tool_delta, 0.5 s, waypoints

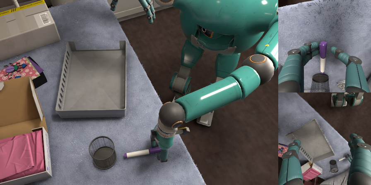R -27 636 753, 0 100 0, 92 0 -38, 126, tips 0 -75 146, 12 74 147, -12 74 147. L 62 891 345, -11 99 -5, 18 -3 -98, 30, tips 0 25 145, 12 -23 146, -12 -23 146. Camera 910, 0 84 55, 100 0 0

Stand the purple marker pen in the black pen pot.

R500500500 L500500502500500500488t500492500i500506500m500506500
